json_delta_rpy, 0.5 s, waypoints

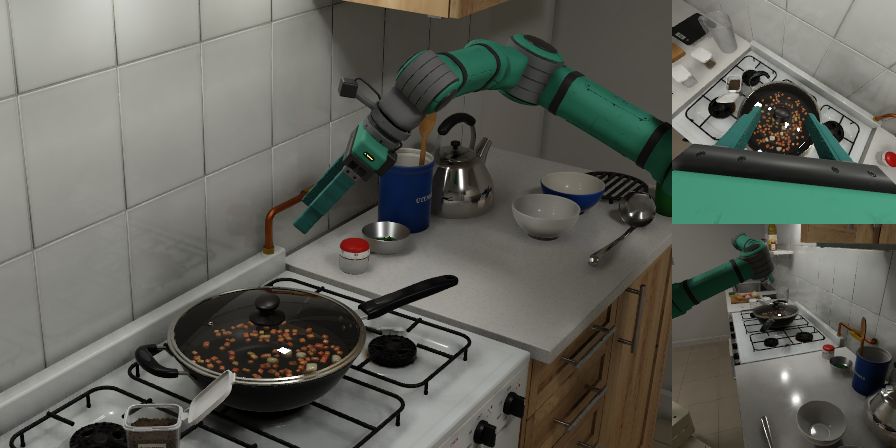R 117 708 334, 17 60 -78, 96 -28 0, 85. Camera -1392 945 983, 90 -17 -40, -17 -98 2

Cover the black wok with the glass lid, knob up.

{"done": true}
